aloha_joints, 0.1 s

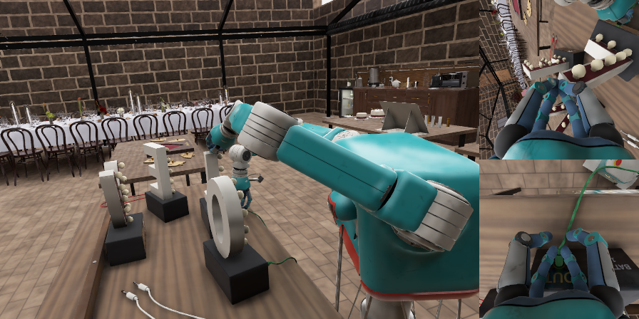R joints 73 78 -71 110 90 -75 -19, 460 -337 42, 9 5 -99, 38 92 8, 20, tips 0 -23 123, 24 0 124, 0 10 123, -11 0 123. L joints 124 18 -84 73 -98 42 -85, 516 -213 315, 55 -61 -57, -79 -17 -59, 0, tips 0 5 124, 6 0 124, 0 -6 124, -5 0 123. Torso joints 348. Base. Camera 305 766 546, 12 -96 -27, -99 -10 -8
[2.165, 0.309, -1.474, 1.276, -1.705, 0.739, -1.491, 0.00, 0.000, 0.005, 0.124, 0.006, 0.000, 0.124, 0.000, -0.006, 0.124, -0.005, 0.000, 0.123, 1.267, 1.354, -1.246, 1.913, 1.565, -1.312, -0.333, 0.16, 0.000, -0.023, 0.123, 0.024, 0.000, 0.124, 0.000, 0.010, 0.123, -0.011, 0.000, 0.123, 0.348, 0.000, 0.000, 0.000]

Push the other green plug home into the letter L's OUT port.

[2.152, 0.297, -1.482, 1.275, -1.702, 0.736, -1.486, 0.00, 0.000, -0.013, 0.112, -0.021, 0.000, 0.104, 0.000, 0.019, 0.105, 0.019, 0.000, 0.106, 1.274, 1.342, -1.242, 1.898, 1.563, -1.308, -0.336, 0.15, 0.000, -0.024, 0.123, 0.023, 0.000, 0.124, 0.000, 0.009, 0.125, -0.010, 0.000, 0.119, 0.348, 0.000, 0.000, 0.000]
